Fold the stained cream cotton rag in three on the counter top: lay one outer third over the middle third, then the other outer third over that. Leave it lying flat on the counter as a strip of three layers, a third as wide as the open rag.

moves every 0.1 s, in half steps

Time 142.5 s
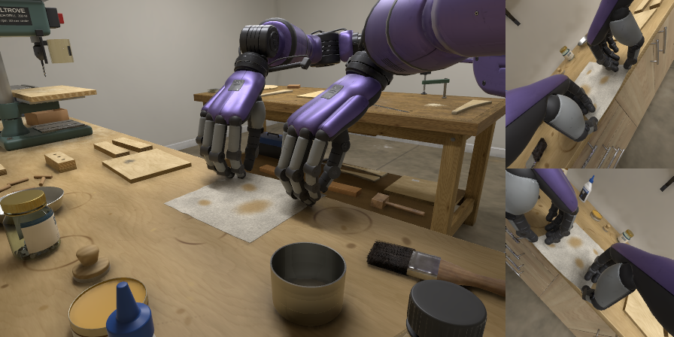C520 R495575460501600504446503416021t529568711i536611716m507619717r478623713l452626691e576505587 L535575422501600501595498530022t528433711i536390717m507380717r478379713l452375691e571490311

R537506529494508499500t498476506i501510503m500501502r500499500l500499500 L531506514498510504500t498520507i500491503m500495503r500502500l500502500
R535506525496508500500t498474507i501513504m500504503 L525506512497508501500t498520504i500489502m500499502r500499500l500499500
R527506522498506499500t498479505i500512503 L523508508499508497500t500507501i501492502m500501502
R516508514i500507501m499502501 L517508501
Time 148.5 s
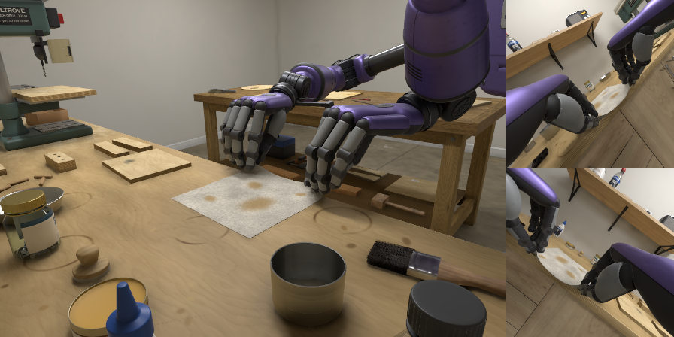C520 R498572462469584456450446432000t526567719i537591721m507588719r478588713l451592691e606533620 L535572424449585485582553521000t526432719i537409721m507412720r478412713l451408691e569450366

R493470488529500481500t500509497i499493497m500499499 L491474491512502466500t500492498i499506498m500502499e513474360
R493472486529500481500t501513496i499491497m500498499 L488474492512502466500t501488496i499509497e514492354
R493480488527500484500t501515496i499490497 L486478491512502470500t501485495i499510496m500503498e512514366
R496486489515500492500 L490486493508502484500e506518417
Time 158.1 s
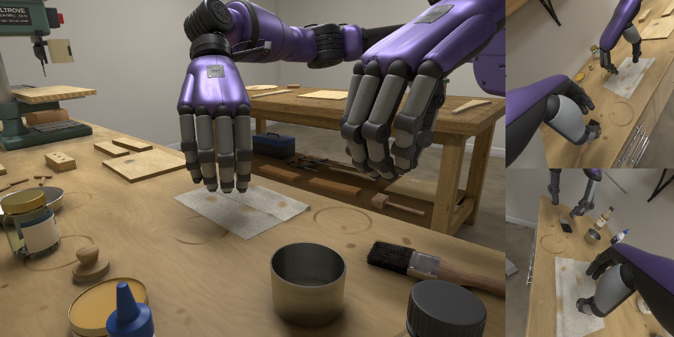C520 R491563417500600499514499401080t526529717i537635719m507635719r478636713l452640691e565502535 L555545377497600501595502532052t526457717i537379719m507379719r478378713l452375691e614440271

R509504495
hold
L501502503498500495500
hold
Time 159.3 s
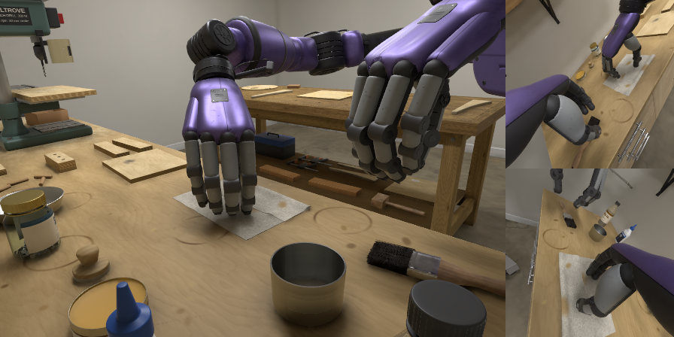C520 R491574416500600500512500401080t525529717i537635719m507635719r478636713l452640691e565507534 L557545377500600500595500532052t526457717i537379719m507379719r478378713l452375691e614440271

R504506502501540503500
R503506504500552500500t501500500e502504547
R501506503500556500500
R498506504500554500500
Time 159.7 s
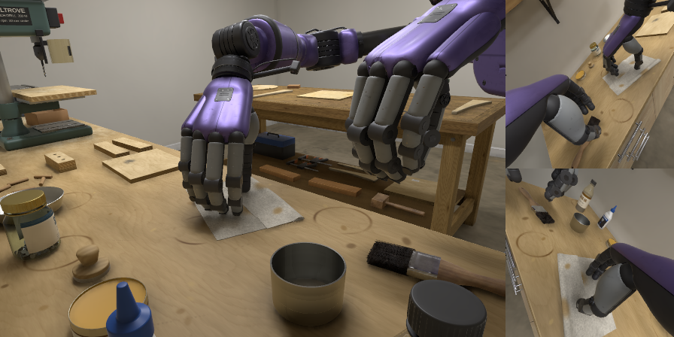C520 R491574416500600500471500404080t526528717i537634719m507635719r478636713l452640691e565505547 L557545377500600500595500532052t526457717i537379719m507379719r478378713l452375691e614440271

R504506502500550500500
R504506502502550501500m499501501e503502508
R504506502502550501500
R504506500502550501500t501500501
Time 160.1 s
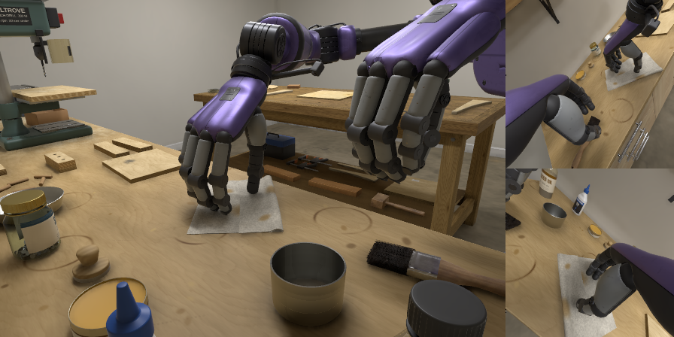C520 R491574416500600499436500423081t525529717i537635719m507635719r478636713l452640691e566502553 L557545377500600500595500532052t526457717i537379719m507379719r478378713l452375691e614440271

R504506500502550501500
R504506500503552499500t502500501
R504506500503554499500t503500500
R505506498502554501500t503500500e495500449
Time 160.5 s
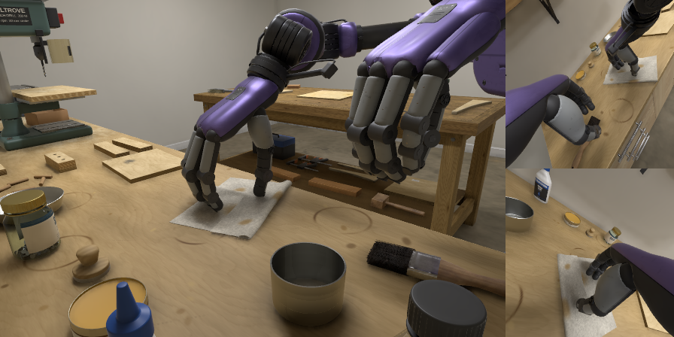C520 R491574416500600499410500457081t525529718i537635719m507636720r478636713l452640691e565499549 L557545377500600500595500532052t526457717i537379719m507379719r478378713l452375691e614440271

R505506498503554499500t503500500
R505506498503554499500m500499500
R505506498504554500500e498502420
R505506498505554498500
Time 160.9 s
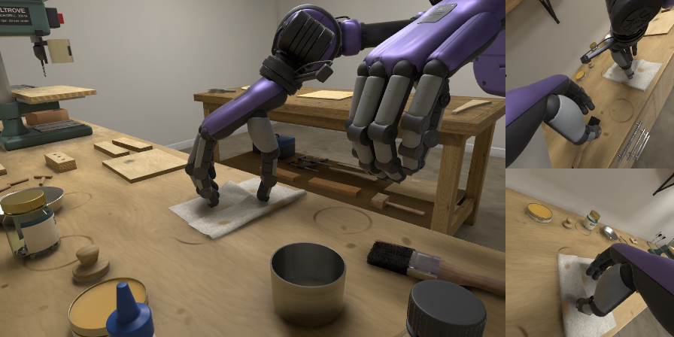C520 R491574416500600498400500499080t527529718i537635719m507635719r478636713l452640691e564497538 L557545377500600500595500532052t526457717i537379719m507379719r478378713l452375691e614440271

R505506498504556500500m501500500
R505506498504556500500
R504506500505554498500e510508399
R504502500505548498500t501498500i500502500m500503500r500502500l500502500
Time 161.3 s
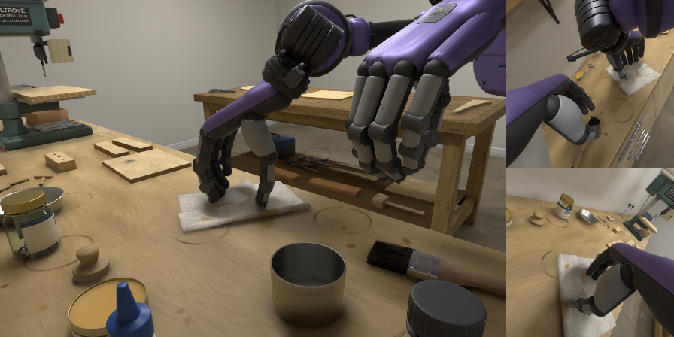C520 R491574416500600499409501541080t528529718i537635719m508634719r478636713l452640691e565497520 L557545377500600500595500532052t526457717i537379719m507379719r478378713l452375691e614440272

R504492500504526500500t500497500m499504501
R504478500i500502500
R504462502t499499500
R504460500500488500500t499502500i500499500m500499500r500495500l500496500
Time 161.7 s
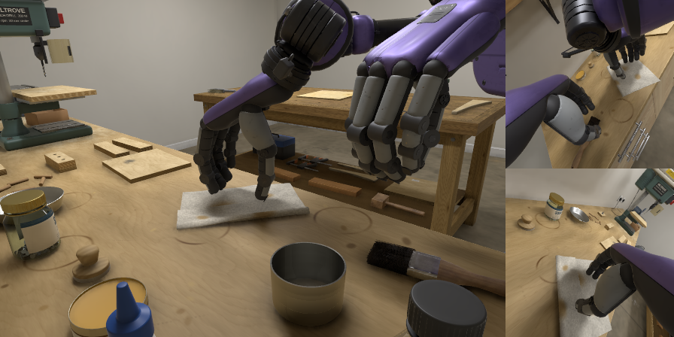C520 R491569416500600500411500546085t527526718i537637719m507638720r478638713l452642691e566495515 L557545377500600500595500532052t526457717i537379719m507379719r478378713l452375691e614440271

R503478499500452500500t499506499i500497500m500498499r500498500l500498500e491492553
R502496501501420498500t499501500i500499500m500499500e490502601
R502500505498410499500t499500500i500499500m500498500
R503496504496414498500e499522610
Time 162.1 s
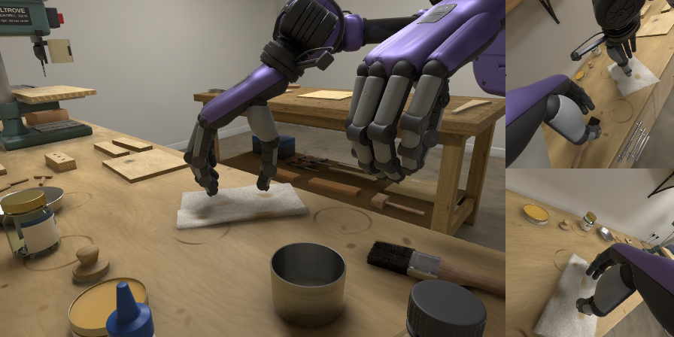C520 R491568416500600503401501489081t526529718i537635719m507636719r478636713l452639691e564493533 L556545377500600500595500532052t526457717i537379719m507379719r478378713l452375691e614440271

R504494502494424499500e501514587
R503494499494432499500e504514566
R502496501494438499500e505520551
R501498503494446499500e503506535
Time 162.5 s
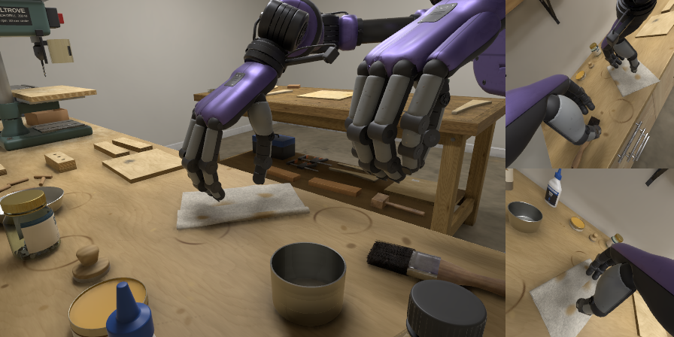C520 R492568416500600503421502439081t526529718i537635719m507635719r478636713l452640691e565492548 L557545377500600500595500532052t526457717i537379719m507379719r478378713l452375691e614440271

R501498503494450499500e502504523
R502494501494452499500e503510512
R503496504494452499500e499524497
R500496500496452500500
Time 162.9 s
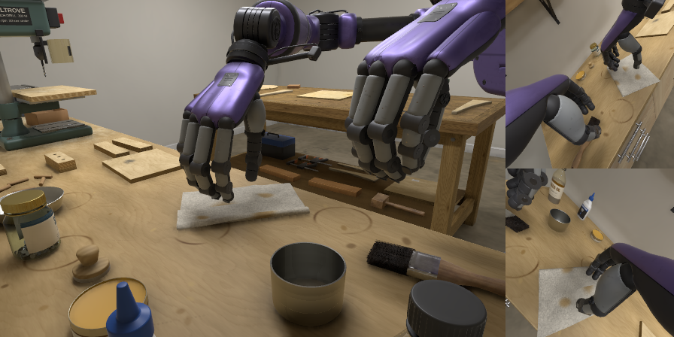C520 R492567416500600502451502413080t526529718i537635719m507635719r478636713l452640691e565491552 L557545377500600500595500532052t526457717i537379719m507379719r478378713l452375691e614440271

R502500501496452500500
R503500499496452500500
R502498501498452499500
R503500499500450500500
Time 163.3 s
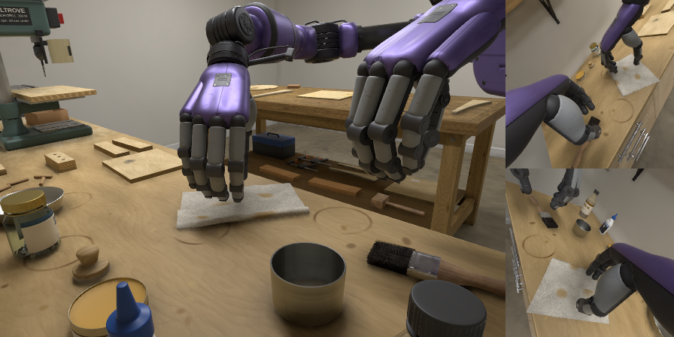C520 R491567416500600500490500401080t526529718i537635719m507635719r478636713l452640691e565499546 L557545377500600500595500532052t526457717i537379719m507379719r478378713l452375691e614440271

R504502497500448500500
R503502499503454499500e501506394
R504500500503462499500
R507498499504466500500e505476390
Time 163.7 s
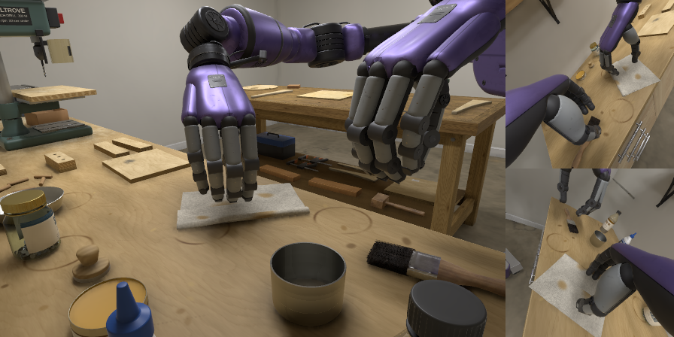C520 R491567416500600499522499403080t526529718i537635719m507635719r478636713l452640691e565501531 L556545377500600500595500532052t526457717i537379719m507379719r478378713l452375691e614440272

R507500499504466500500
R504500500504468502500
R508518502504480502500
R508534502
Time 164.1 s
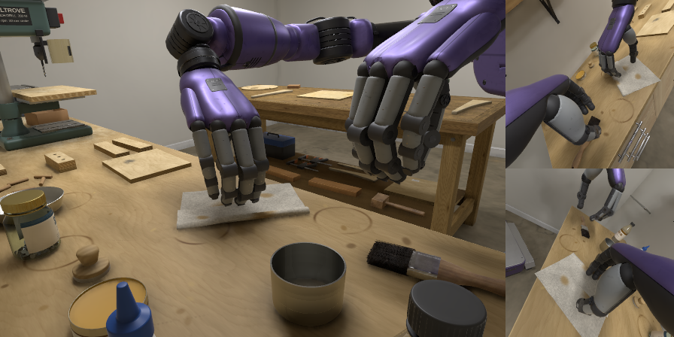C520 R492570416500600499545499411080t526529718i537635719m507635719r478636713l452640691e566498517 L557545376500600500595500532052t526457717i537379719m507379719r478378713l452375691e614440272

R507536503
R506526501502504501500
R504512500502518501500e502510496
R501506503502534501500e496516536
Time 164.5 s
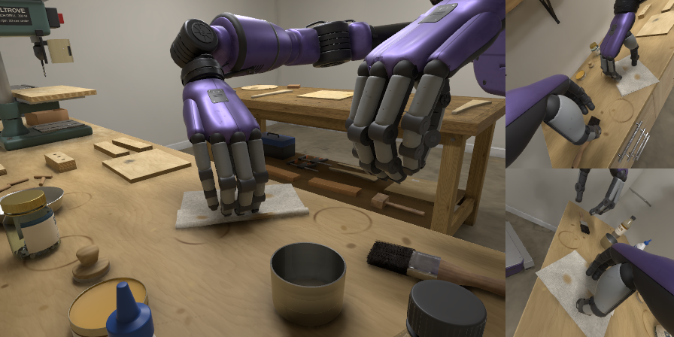C520 R492574416500600501536501407080t526528718i537634719m507634719r478636713l452640691e566501519 L557545377500600500595500532052t526457717i537379719m507379719r478378713l452375691e614440271

R500506504501542503500
R500508504499546502500i500501500m500501500
R500508504497552501500m500502501
R500508504497554501500i500502501
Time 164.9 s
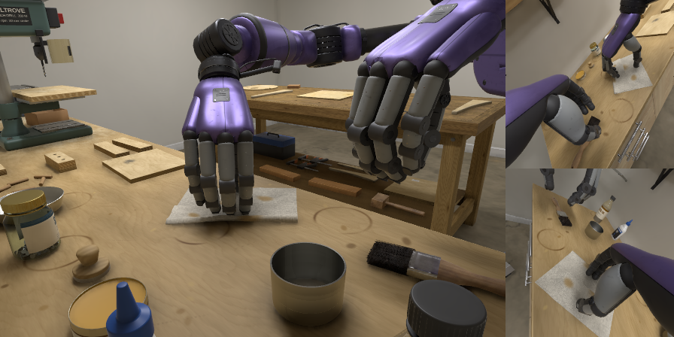C520 R492574416500600501499501400080t526528718i537634719m507635719r478636713l452640691e565502538 L557545377500600501595500532052t526457717i537379719m507379719r478378713l452375691e614440271

R500508504499552502500e501494545
R501508503500550500500e503486532
R501508503500550500500i499502500e502482523
R501508503500548500500e501480512
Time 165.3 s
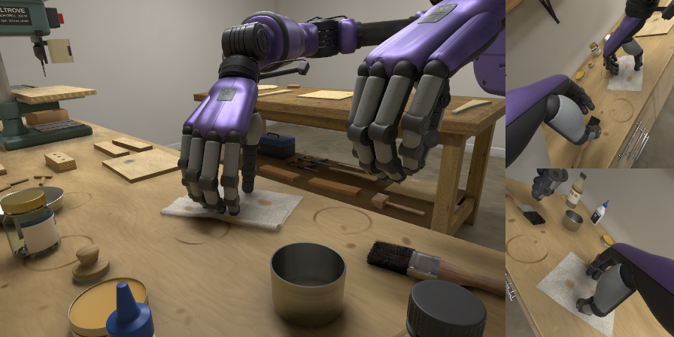C520 R492574416500600499460499408081t526528718i537635720m507636719r478636713l452640691e565496551 L557545377500600500595500532052t526457717i537379719m507379719r478378713l452375691e614440271

R500506504502544501500t501498500i499504500m499502500r500502500l500502500e499490497
R504496502503528499500
R504482500i500503500m499502500
R502464501
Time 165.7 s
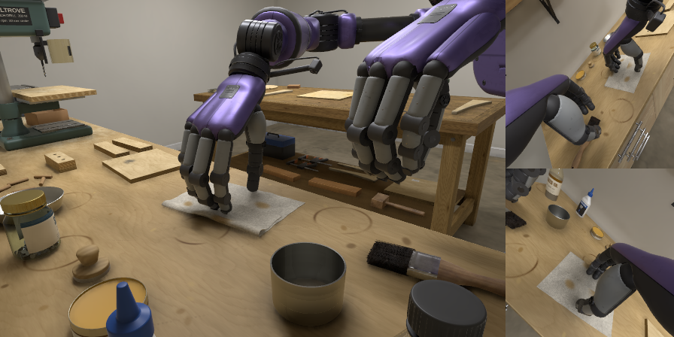C520 R491572416500600500445500417086t527527718i536639720m506638719r478638713l452641691e565491553 L556545377500600500595500532052t526457717i537379719m507379719r478378713l452375691e614440271

R504450502i501499500
R504464500m501499500
R503488499i500498500
hold
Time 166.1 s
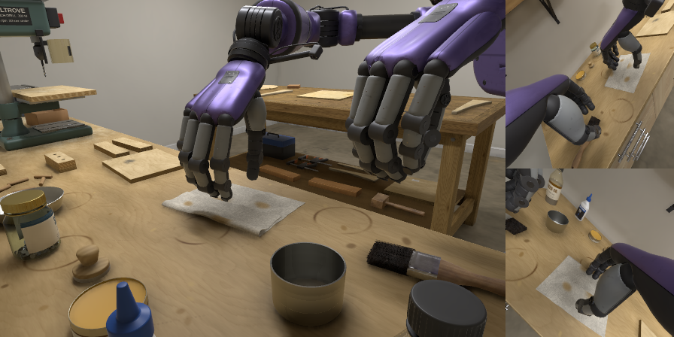C520 R492566416500600500445500416085t527527718i537637720m507637719r478638713l452641691e565488553 L557545377500600500595500532052t526457717i537379719m507379719r478378713l452375691e614440271

hold
hold
hold
R500488520500502500500t500508500i500492500m500492500r500493500l500494500 L483500518
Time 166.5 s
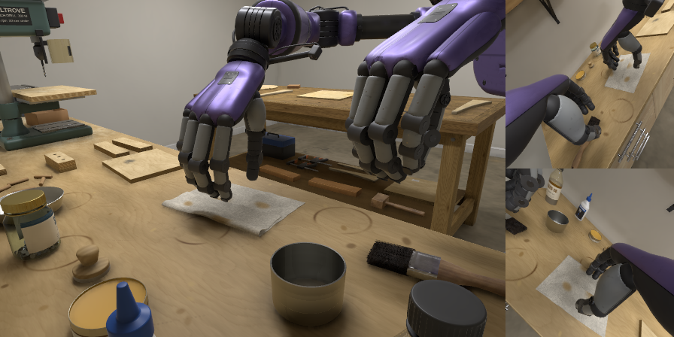C520 R492566416500600500445500416084t527527718i537637720m507637719r478638713l452641691e565488553 L556545377500600500595500532052t526457717i537379719m507379719r478378713l452375691e614440271

R495480539503502499500t500512500i500488500m500488500r500488500l500490500 L460504539501502498500
R491476557504502497500t500512500i500487500m500488500r500488500l500490500 L446510554500504496500e440500556
R492480563t500509500i500494500m500495500r500495500l500490500 L439514560500506496500e437502563
R493484563504502497500t500502500i500495500m500495500r500495500l500496500 L435524562504506497500e434516564
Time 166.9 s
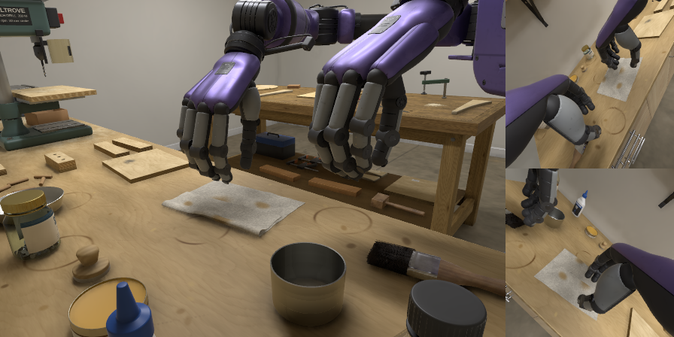C520 R489562428501600502444502417057t527541718i536623720m507624719r478625713l452628691e567486561 L544548389505600500596495529052t526457717i537379719m507379719r478378713l452375691e604438282

R491490566504504495500t499503500m500497500r500497500l500496500 L432534565504504500500e433526563
R488496567505504494500t500501500m500499500 L433544563504504502500
R490502564507502494500t500506499i500497499m500499500 L436548561504504502500
R492506554506502496500t500501500i501500500e502508505 L444548553505504503500
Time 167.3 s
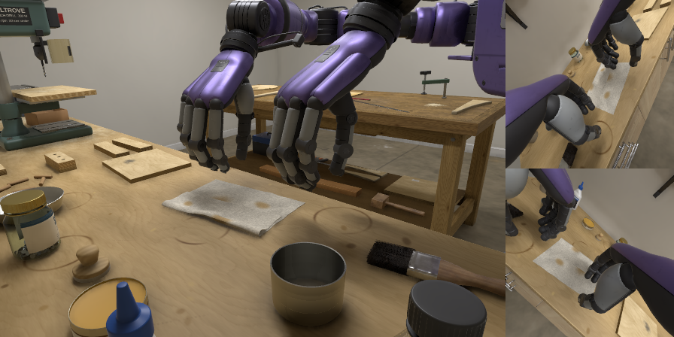C520 R487562441503600504442505419052t527543718i536620719m507622719r478622713l452625692e569486569 L531557401509600500596491526052t526457717i537379719m507379719r478378713l452375691e590442297

R495506544i500501500 L455542543
R499502526 L476524522504502506500
hold
L503496499
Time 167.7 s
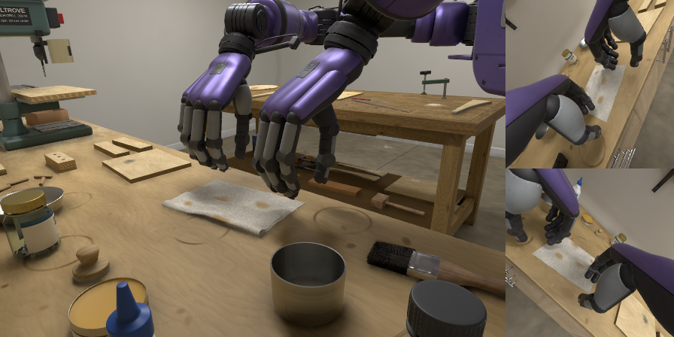C520 R486563447504600505442506419052t526543718i536621719m507621719r478622713l452625692e570486573 L524563407509600501597491524052t526457717i537379719m507379719r478378713l452375691e585446303

R504496497503500499500
hold
hold
hold
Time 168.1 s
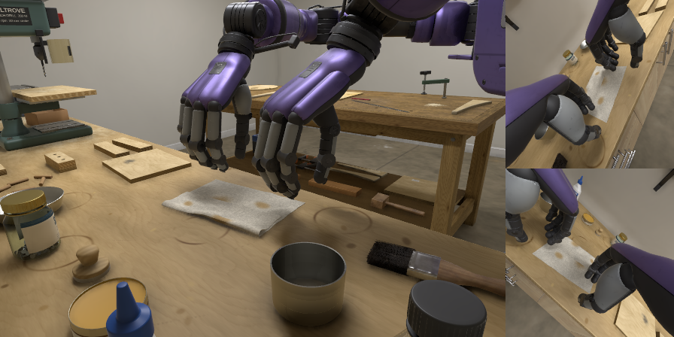C520 R486563447505600506442508419052t526543718i536621719m507621719r478622713l452625692e570485572 L524563407508600501597492524052t526457717i537379719m507379719r478378713l452375691e585447302

R490498498500496500500 L500500509502494501500
R475502497500492500500 L496504518502490501500
R468510498502488501500 L495512520500488500500
R475518497500486500500 L496518518500486500500
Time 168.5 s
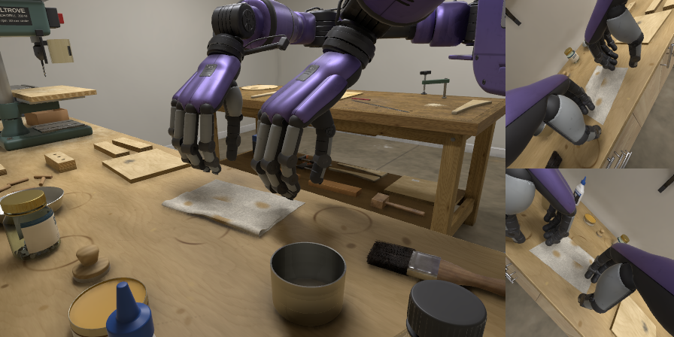C520 R480565447505600507448509415052t526543718i536621719m507621719r478622713l452625692e568488568 L523565410507600503594492532052t526457717i537379719m507379719r478378713l452375691e582447306

R487520499499488502500 L499520511500488500500
R496522498500492504500 L501520507500490500500
R500526500500496504500 L503526504
R502530501 L504532502
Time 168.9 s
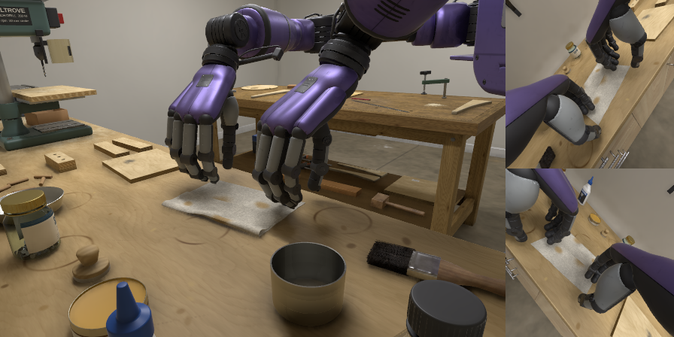C520 R479571447503600507453508412052t526543718i536621719m507621719r478622713l452625692e568492565 L522571412507600503592492538052t526457717i537379719m507379719r478378713l452375691e579450311

R502528501 L503530499
R504522502 L504522500
R514510509500502500500 L513510506500502500500
R526508519501504498500m500501500 L524510511501504498500i500498501e493512514
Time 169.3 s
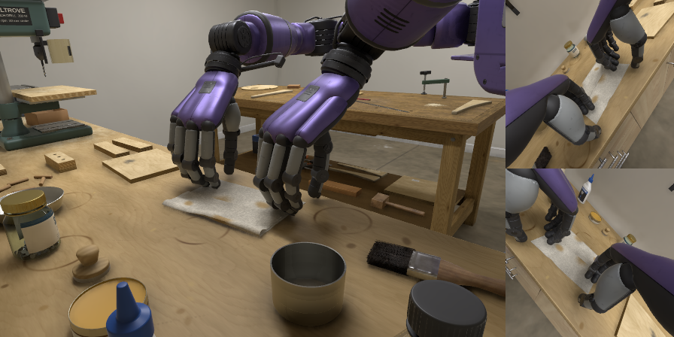C520 R480574448503600506452507412052t526543718i536621719m507621719r478622713l452625692e568495567 L523574412506600504593493537052t526457717i537379719m507379719r478378713l452375691e578453311

R534508527501506498500e505510522 L530510516501506498500
R538508531503506499500i501500500e505504522 L535510519500506496500
R540508532504506497500e509504524 L536510522500508496500
R545508532504506497500 L536510522500508496500
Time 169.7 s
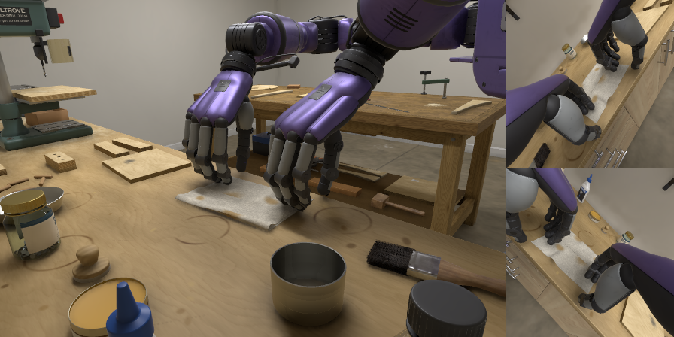C520 R488574453502600505447505415053t526543718i537622719m507621719r478622713l452625692e571493578 L529574416504600503594495533053t526458717i536378720m507379719r478378713l452375691e578451313

R545508537504506497500 L540512523499508497500i501502500
R545508537502506496500i500499501 L543512522498508499500
R543510536499504497500 L541512521497508501500
R539512534496504498500 L537512520497508501500i500502500
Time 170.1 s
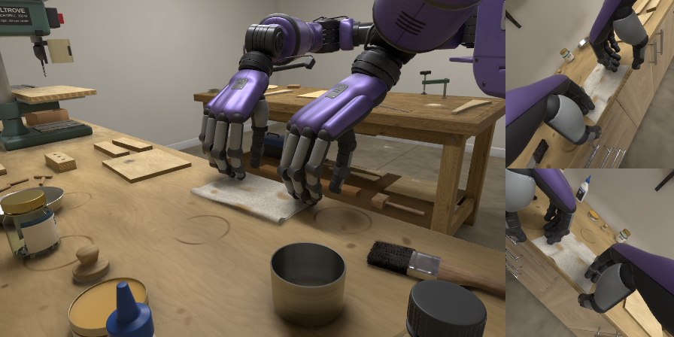C520 R497574460500600502443501418053t526543718i537622720m507621719r478622713l452625692e577493591 L536574420500600501596500528053t526458717i537378720m507379719r478378713l452375691e577451317

R537512530496504498500 L534512518498506499500
R531508523498504499500e509512518 L528508515499504497500e491510515
R520492514i500498499e499498497 L520494509500504496500i500503500e499498506
R508478506502500496500t500499500i500499499m500501500r500501500l500502500 L507480508499502497500t500501500i500501500m501498501r500498500l500498500e500496504
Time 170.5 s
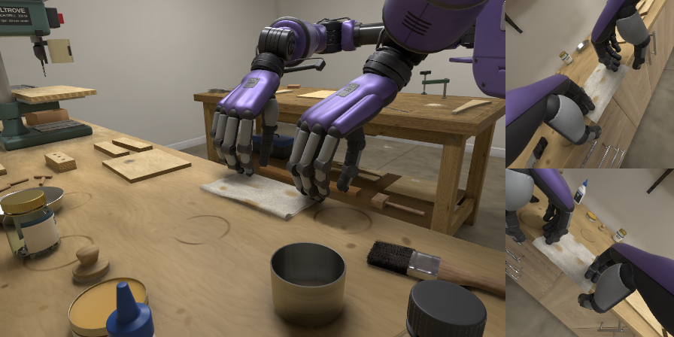C520 R501573465498600498441497420052t526543718i537620720m507621719r478622713l452625692e582494600 L540574423498600501597502525052t526458717i537380720m507379719r478378713l452375691e576449321

R509486500491498505500i500501499 L493486530495500511500i500499500e483504550
R515504501481498513500t500499500i500502500 L488504554493500523500i500498500m500499500e468516591
R514514507484500510500 L494512546493500519500i500498500e473520576
R505506504 L498504519
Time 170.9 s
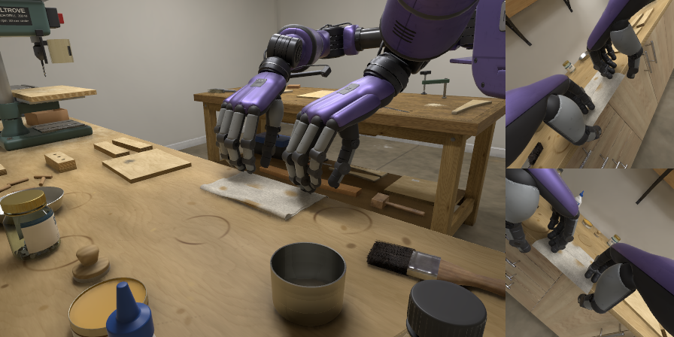C520 R502574465490599488441485420055t526542718i537622719m507622719r478623713l452627691e587498607 L537574431486599496596515525054t526458717i537378720m507378719r478376713l452373691e572449335

hold
hold
hold
hold
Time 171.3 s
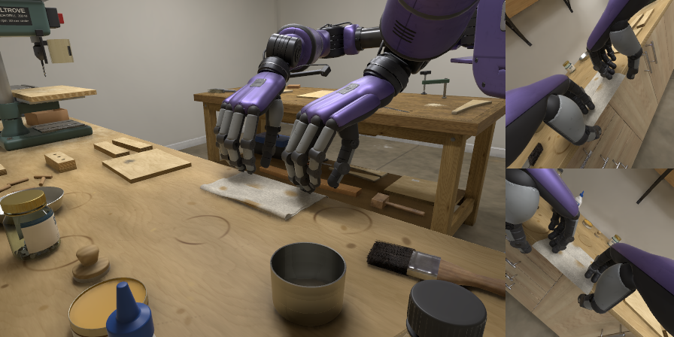C520 R503573464491599488442486420055t526542718i537622719m507622719r478623713l452627691e587498607 L537574431486599497596514525055t526458717i537377720m507378719r478376713l452373691e572449335

R503500499 L504500502
R502500501
hold
hold
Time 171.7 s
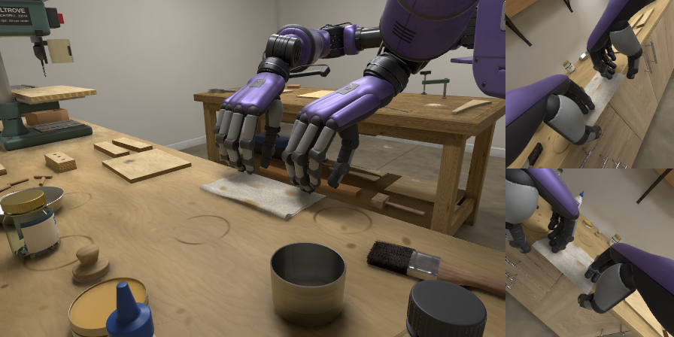C520 R502574464492599488442486420055t526542718i537622719m507622719r478623713l452627691e587499607 L537574431486599497596514525055t526458717i537377720m507378719r478376713l452373691e572449336

hold
R504504500486500511500t500498500i500502500m500502500r500502500l500502500 L504504502497500516500t500502500i500498500m500498500r500499500l500498500
R505508503473500520500 L505510504492500532500
R508518511467500522500 L509516504488500539500i500499500l500499500e478528589
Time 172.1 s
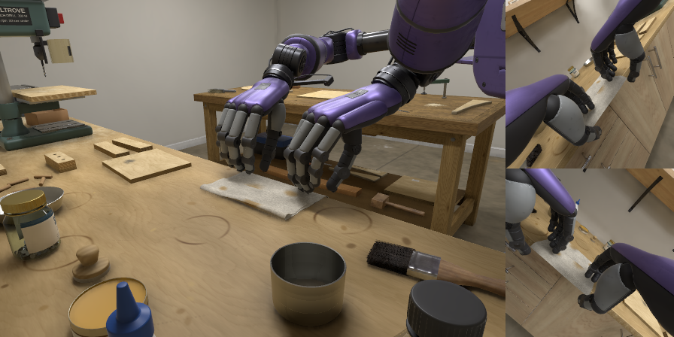C520 R502574464482595477444470423058t526540718i537624719m507624719r478625713l452629691e591505613 L536575431471596494593529524058t526460717i537376720m507376719r478375713l452371691e570450342

R505518509467500522500 L509518500488500539500e480534599
R505524503468500520500e545582530 L511522494489500537500e481546597
R506524501468500520500e540576519 L511522494490498535500e484554594
R505522503472500518500e532570508 L508520497490498531500e488556578
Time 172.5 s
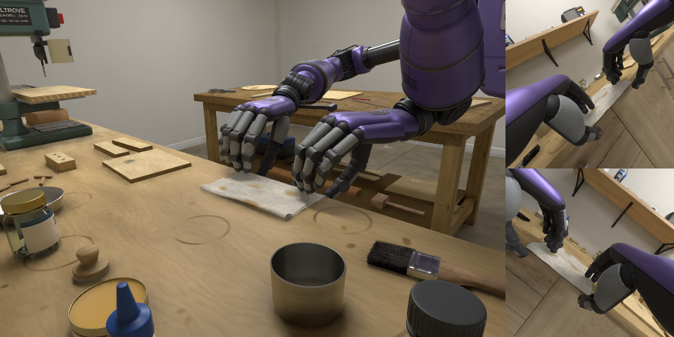C520 R501578464467583456451445433058t526540718i537624719m507624719r478625713l452629691e604523622 L536578429446583489581556521058t526460717i537376720m507376719r478375713l452371691e567458363

R505518498477498516500e525566499 L504516497491498524500e488560554
R503518495481498513500t500502500i500498500m500497500r500498500l500498500e520568490 L503516493492498523500t501498500i500503500m500502500r500502500l500503500e499532568
R498514490481500511500t500504500i500499500m500499500l500497500e514568480 L501516487492498521500t501497500m500501500e515494591
R495512491484502510500t500502500i500499500m500498500l500499500 L497510488494498517500t500499500m500501500l500502500e523478593
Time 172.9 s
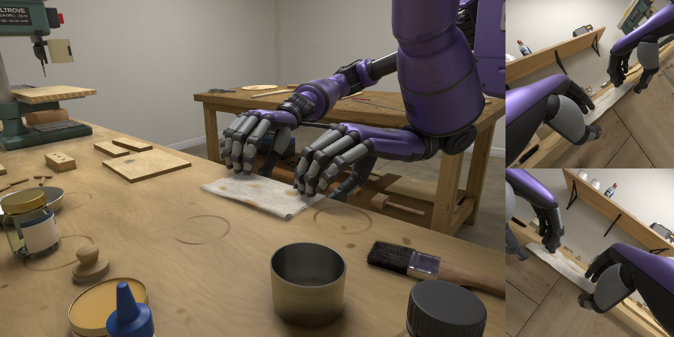C520 R500580462460572444458431442054t526542718i537623719m507623719r478623713l452627691e612538623 L535581427432572486570570518054t526458717i537378720m507377719r478377713l452374691e567464381

R494502493490502506500t500502500i500499500r500497500l500497500 L496500489495498511500t500499500i500502500r500502500l500502500e519480562
R500498496t500505499i500497500m500498500r500495500l500495500 L502494492t500496499i500503499m500502499r500504500l500504500
R503490499499500502500t500503500i500496500m500496500 L505490498t500496500i500504500m500505500
R505488503t500504500i500496500m500495500r500495500l500495500 L506486501i500505500r500505500l500505500
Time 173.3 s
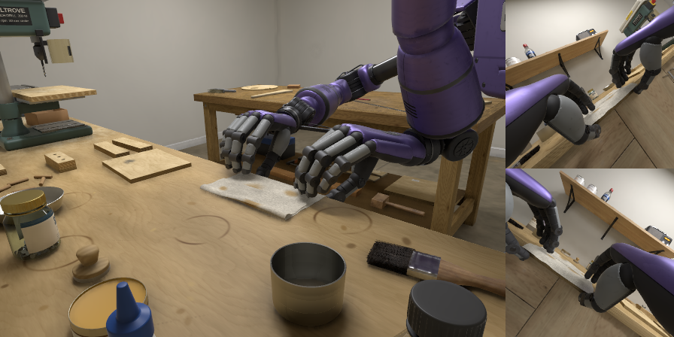C520 R499579462458569442459428444047t526546717i537619719m507619719r478619713l452622692e614544622 L535580426430569484567572517047t526455717i537382719m507380719r478381713l452378691e570461389

R505488503t500503500i500496500m500495500r500497500 L506486501t500498501m500504501e504486497
R504486500t500501500i500499500m499500500r500496500l500496500 L504484500t500497500i500505500m500505500r500505500l500505500
R504484500t500504499i500498499m500499499r500496500l500496500 L504486500t500496500i500503500m500505500
R505484503t500504500i500496500m500495500r500495500l500495500 L506486501t500496500i500504500m500505500r500505500l500504500
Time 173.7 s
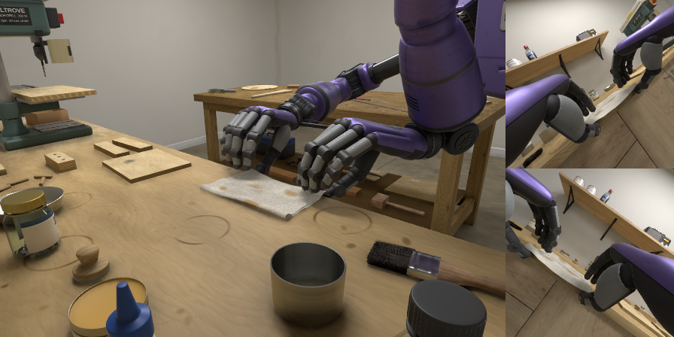C520 R499577462458569442459428444042t527549717i537617719m507617719r478614713l452618692e614543622 L535577426430570483567572517039t527452717i537387719m507386719r478386713l452383691e571457389

R506486501m500495500r500497500 L506488501t500496500i500503500m500504500r500503500
R506488501t500502501i500496501m500496501r500496500l500496499 L506488501t500496500i500505500m500505500r500504500l500504500
R505490503t499503500i500496500m500495500 L506490501t499496500e503492499
R504492502t499504500i500495500m500495500r500496500l500496500 L504492500t499496500i500505500m500505500r500505500l500505500
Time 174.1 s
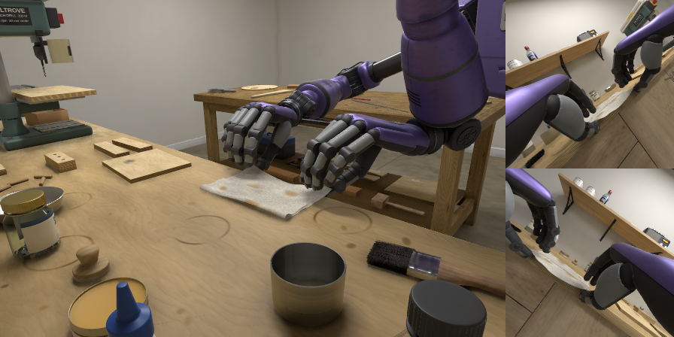C520 R499574463458569442459428444031t526553718i537611719m507609719r478609713l452612691e614541624 L536574426430569483567572517028t526446718i537393719m507392719r478391713l451387691e572455389

R504492502t500505500i500495500m500495500r500497500 L506492501t500496500i500503500r500503500
R504494500t500504500i500495500m500495500r500495500l500495500 L506494501t500496500i500504500m500505500r500505500l500505500
R504494500t500504500i500495500m500496500 L504496500t500496500
Rt500501500i500499500m500499500r500495500l500495500 L504498500t500496500i500505500m500504500r500505500l500504500
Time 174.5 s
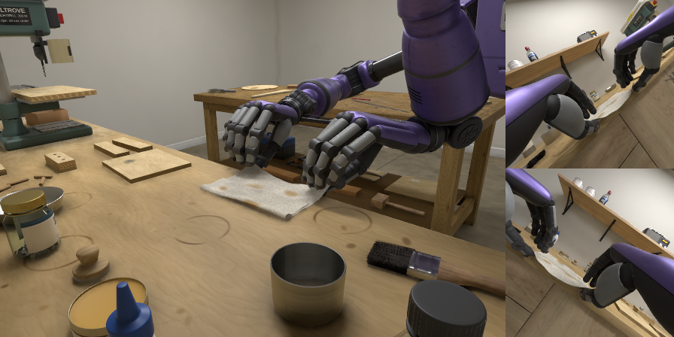C520 R500573464458569442459428444019t526559718i537604720m507604719r478603713l451607691e614540624 L536573426430570483567572517018t526441718i537397720m507397719r478396713l451393691e572454389

R504498500t500504499i500498499m500499499r500496500l500496500 Lt500496500i500503500m500503500r500503500e499498497
R504498500t500505500i500495500m500495500r500496500l501496500 L505498498t500496500i500505500m500505500r500504500l500505500
R504498500501500498500i500496500 L507498499501500498500t500496500r500503500
R504500500504500497500t500503500i500496500m500496500r500496500l500496500 L504500500500500496500t500496500i500505500m500505500r500505500l501505500e494506475
